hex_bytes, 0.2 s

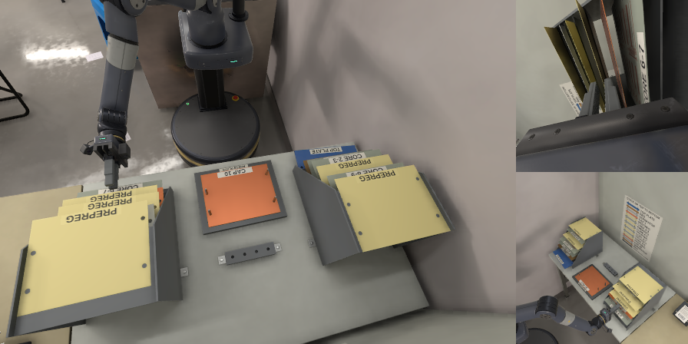R -342 646 276, 23 0 -97, 0 100 0, 12. Base. Camera 798, 7 89 45, 100 -8 0

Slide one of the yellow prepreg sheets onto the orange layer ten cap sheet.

7FC7FF815800800800E3D800800800
